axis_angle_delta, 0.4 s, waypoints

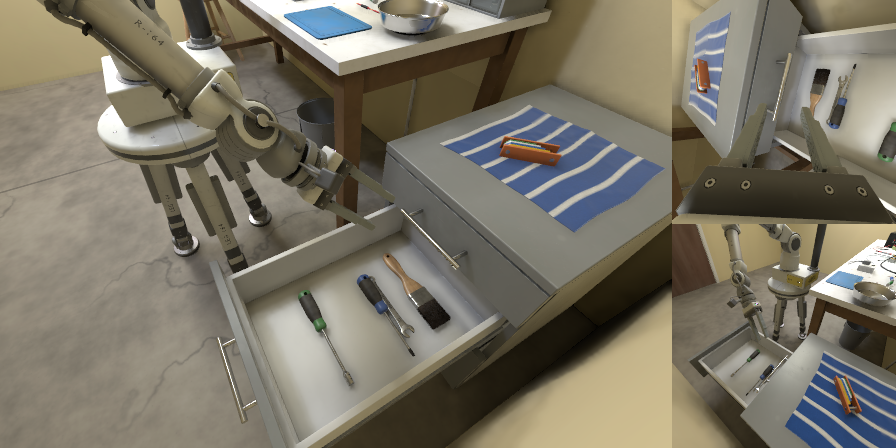R 564 244 306, 28 68 -68, 16 -73 -66, 47. Camera 850 11 685, -58 31 -75, 49 87 -1

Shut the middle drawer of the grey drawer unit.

position: 0.4 -9.9 -2.6; rotation: 0.67 0.46 -0.58 11.9
